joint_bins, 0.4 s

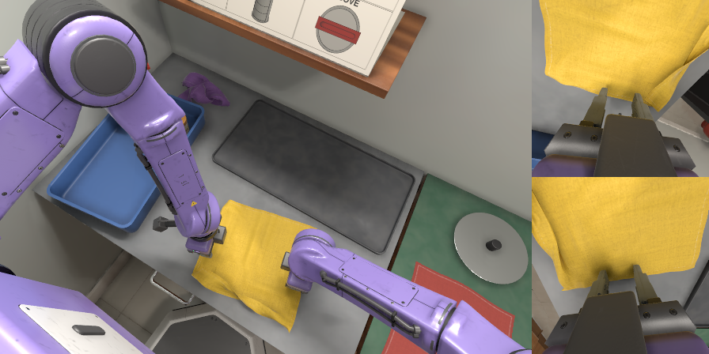R joints 82 31 58 107 -91 -69 -2, 385 -99 24, 0 0 -100, 97 25 0, 46. L joints 116 -7 19 120 -98 -17 52, 329 121 34, 0 0 -100, -94 -35 0, 46. Torso joints 832. Base. Camera 219 -79 798, 40 22 -89, 55 -84 4

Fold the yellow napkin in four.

127 128 127 126 127 130 127 125 122 126 126 123 122 129 121 124 128 128 128 128
